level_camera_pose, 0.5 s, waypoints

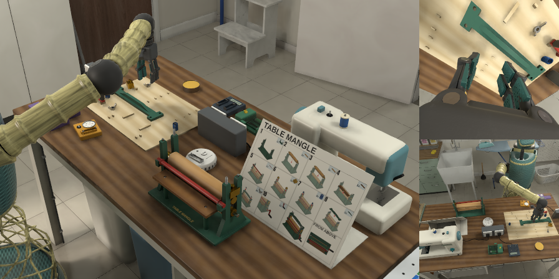R -269 1059 2009, 0 100 0, -88 0 47, 50. Base. Camera 1204, -1 57 82, 100 1 0
R433765752500600500412500547050 B500500500

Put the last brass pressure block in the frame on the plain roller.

R413774779500600500401500486050
